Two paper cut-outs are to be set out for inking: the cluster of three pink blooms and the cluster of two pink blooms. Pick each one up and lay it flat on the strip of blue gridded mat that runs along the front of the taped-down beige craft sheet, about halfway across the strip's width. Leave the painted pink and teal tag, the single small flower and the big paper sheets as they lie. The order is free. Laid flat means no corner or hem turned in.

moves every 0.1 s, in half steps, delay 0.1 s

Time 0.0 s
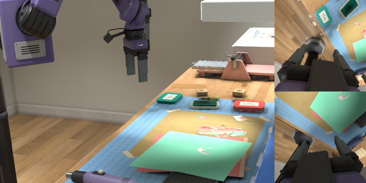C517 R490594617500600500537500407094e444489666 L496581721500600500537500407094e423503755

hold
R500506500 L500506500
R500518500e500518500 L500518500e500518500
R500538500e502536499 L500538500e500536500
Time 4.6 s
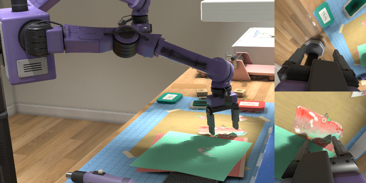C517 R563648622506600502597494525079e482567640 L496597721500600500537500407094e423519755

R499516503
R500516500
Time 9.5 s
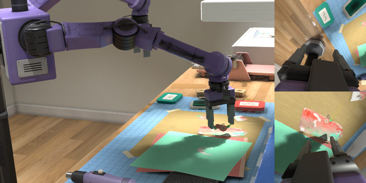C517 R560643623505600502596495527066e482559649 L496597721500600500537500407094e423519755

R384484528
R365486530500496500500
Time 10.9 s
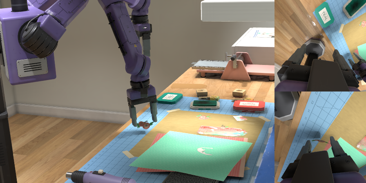C517 R493643639506600501595494531066e458516666 L496597721500600500537500407094e423519755

R468544507
R486532502
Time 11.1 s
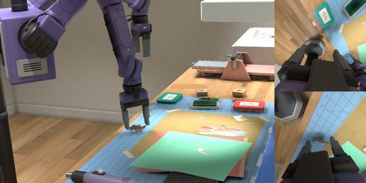C517 R487647640506600502595494531066e459515663 L496597721500600500537500407094e423519755

hold
hold
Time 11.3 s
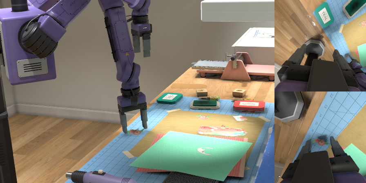C517 R486650640505600502595495531066e462517661 L496597721500600500537500407094e423519755

hold
hold
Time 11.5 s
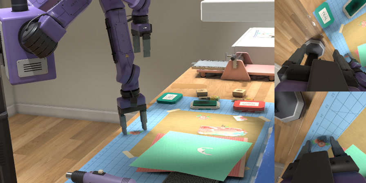C517 R485651640505600502595495531066e462517660 L496597721500600500537500407094e423519755

hold
R500500500500500500512
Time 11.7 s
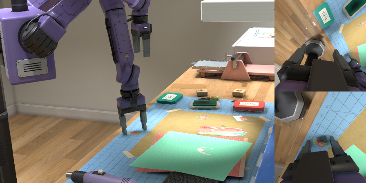C517 R485651640505600502595495531066e462517660 L496597721500600500537500407094e423519755

hold
hold
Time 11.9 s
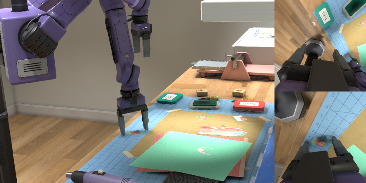C517 R485651640505600502595495531078e462517660 L496597721500600500537500407094e423519755

hold
R503486501500502500500
R509462505500506500500
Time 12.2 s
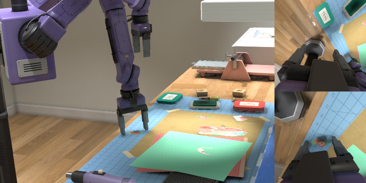C517 R485651640505600502595495531078e462517660 L496597721500600500537500407094e423519755

R524444509500516500500e452480551
R541442519501530502500e453486553
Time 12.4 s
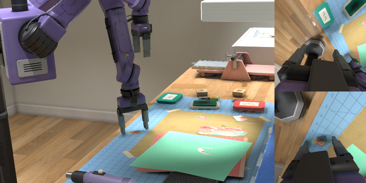C517 R486648641505600502595495530078e459515664 L496597721500600500537500407094e423519755

R559456525501542502500e469500544
R572474530501550502500e487514536
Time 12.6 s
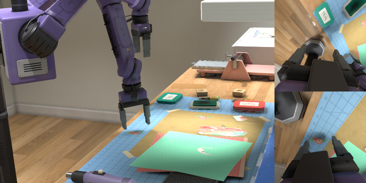C517 R489644642505600502597495523078e456515667 L496597721500600500537500407094e423519755

R580488533501552502495e503522527
R582496534501554502500e512528519
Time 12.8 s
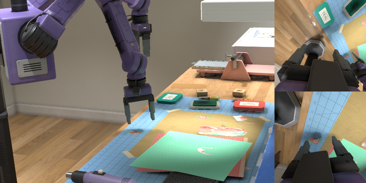C517 R493642644505600501599495513078e455515669 L496597721500600500537500407094e423519755

R583498536501554502500e519530514
R582500534500554500500e521532508
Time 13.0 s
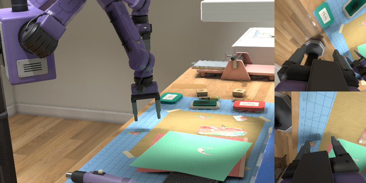C517 R501641647504600501600496495073e457519671 L496597721500600500537500407094e423519755

R584500533500554500500e523536512
R584502533500554500500e519546520
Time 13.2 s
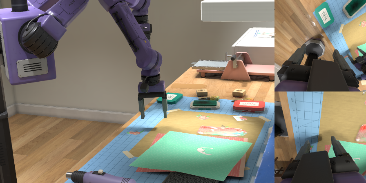C517 R507641650504600500598496481073e458521672 L496597721500600500537500407094e423519755

R585502535501554502500e521550519
R583502536501554502500e523550514
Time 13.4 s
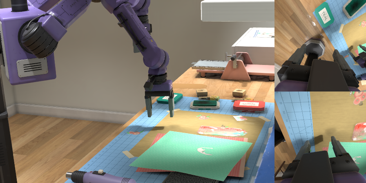C517 R512641651504600500596496471073e459523673 L496597721500600500537500407094e423519755

R583500536500554500500e524552511
R582500534500554500500
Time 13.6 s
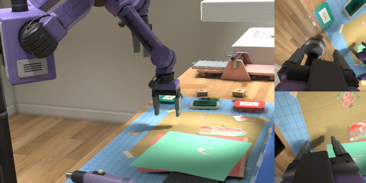C517 R520642655503600499589497454073e462529675 L496597721500600500537500407094e423519755

R582500534502554499500
R583502536502554499500
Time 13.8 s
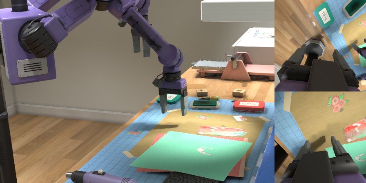C517 R526642658502600498581497442073e464534676 L496597721500600500537500407094e423519755

R583502536502554499500
R583502536500554500500
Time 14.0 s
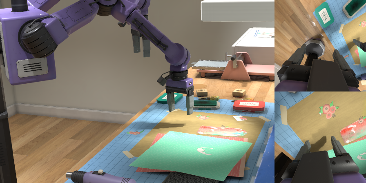C517 R533642660502600499572498431073e466539676 L496597721500600500537500407094e423519755

R582504534500554500500
R582510534500554500500
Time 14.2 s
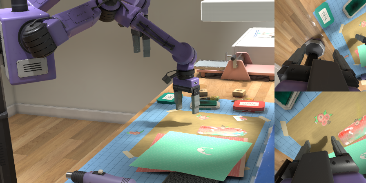C517 R538642662502600498564498423073e467542676 L496597721500600500537500407094e423519755

R573522532502552499500
R559538525502550499500
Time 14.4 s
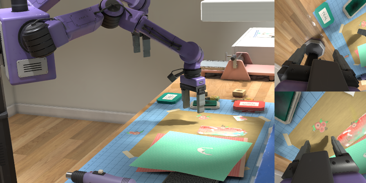C517 R544642665501600498552498415073e470548675 L496597721500600500537500407094e423519755

R539542516502540499500
R521532508502526499500
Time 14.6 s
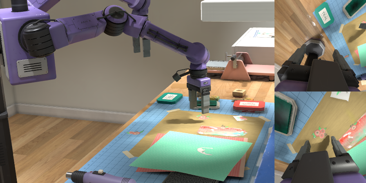C517 R549644668501600498540498408073e472555672 L496597721500600500537500407094e423519755

hold
hold
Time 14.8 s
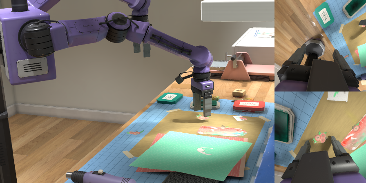C517 R552648668500600498531498405073e474560670 L496597721500600500537500407094e423519755

hold
hold
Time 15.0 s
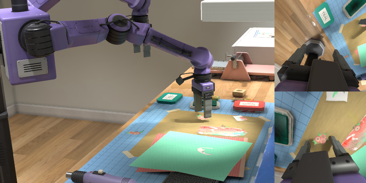C517 R552648669500600498529498404073e474561669 L496597721500600500537500407094e423519755

hold
R500502500
R500506500500502500500
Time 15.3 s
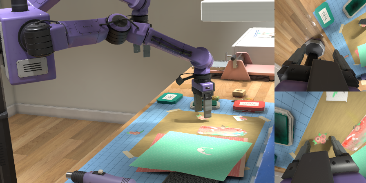C517 R552648669501600499529499404073e474561669 L496597721500600500537500407094e423519755

R498510501
R500514500
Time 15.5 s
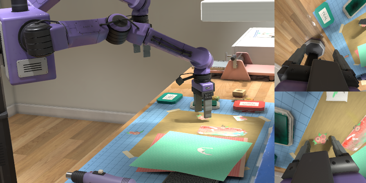C517 R552649669501600499529499404073e474561669 L496597721500600500537500407094e423519755

R500516500
R500514500
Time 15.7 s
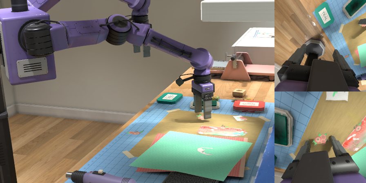C517 R552650669501600499528499404073e474562669 L496597721500600500537500407094e423519755

R500510500
R500508500
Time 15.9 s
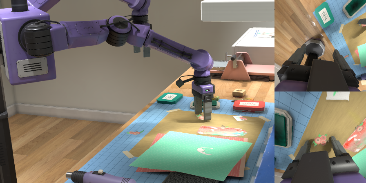C517 R552651669501600499528499404073e474563669 L496597721500600500537500407094e423519755

R500508500
R500508500
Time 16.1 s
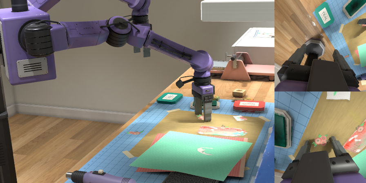C517 R552652669501600499528499404073e474563669 L496597721500600500537500407094e423519755

R499508498
R500500500
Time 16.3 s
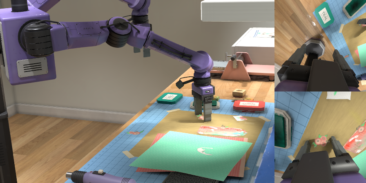C517 R552652669501600499528499404073e475563668 L496597721500600500537500407094e423519755

hold
hold
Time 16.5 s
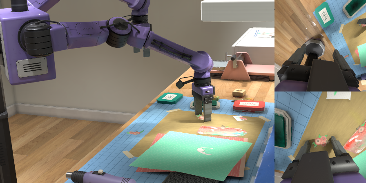C517 R552652669501600499528499404073e475564668 L496597721500600500537500407094e423519755

hold
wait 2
R499498498
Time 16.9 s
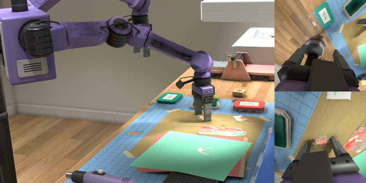C517 R552652669501600499528499404073e475563668 L496597721500600500537500407094e423519755

hold
R500496500
hold
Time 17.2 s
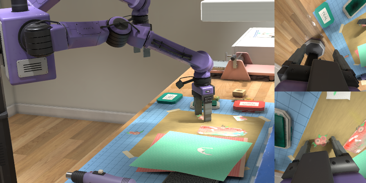C517 R552652669501600499528499404073e474563669 L496597721500600500537500407094e423519755

hold
hold
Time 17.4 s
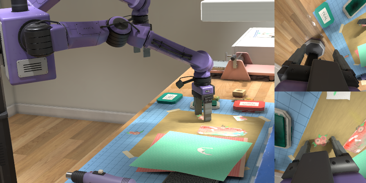C517 R552652669501600499528499404073e474563669 L496597721500600500537500407094e423519755

hold
R498500501500500500489
hold
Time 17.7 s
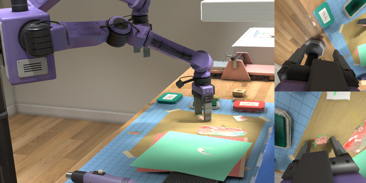C517 R552652669501600499528499404073e474563669 L496597721500600500537500407094e423519755

hold
R497500499500500500497
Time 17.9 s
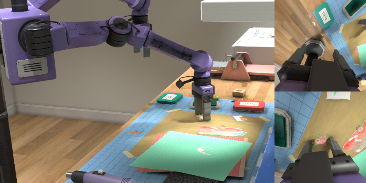C517 R552652669501600499528499404062e474563669 L496597721500600500537500407094e423519755

R498500501500500500490
hold
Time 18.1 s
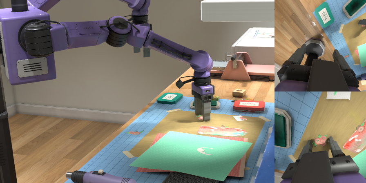C517 R552652669501600499528499404053e474563669 L496597721500600500537500407094e423519755

R500502500500500500509
hold
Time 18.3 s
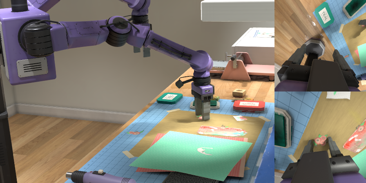C517 R551652669501600499528499404052e474563669 L496597721500600500537500407094e423519755

hold
hold
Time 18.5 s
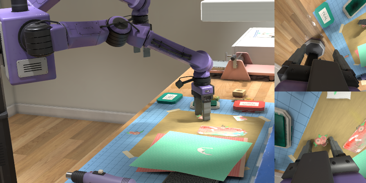C517 R552652669501600499528499404061e474563669 L496597721500600500537500407094e423519755

hold
hold
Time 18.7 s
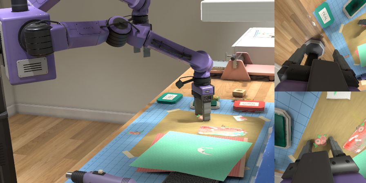C517 R552652669501600499528499404061e474563669 L496597721500600500537500407094e423519755

hold
hold
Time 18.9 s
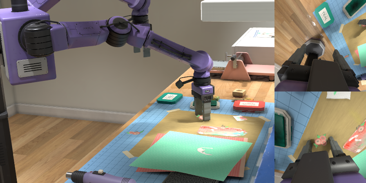C517 R552652669501600499528499404061e474563669 L496597721500600500537500407094e423519755

R498490501
R498478501
R491458499
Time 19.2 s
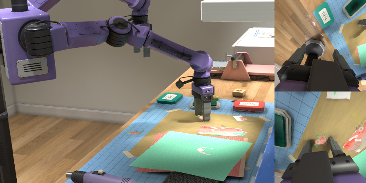C517 R551651669501600499528499404061e474562669 L496597721500600500537500407094e423519755

R485446500
R484456498
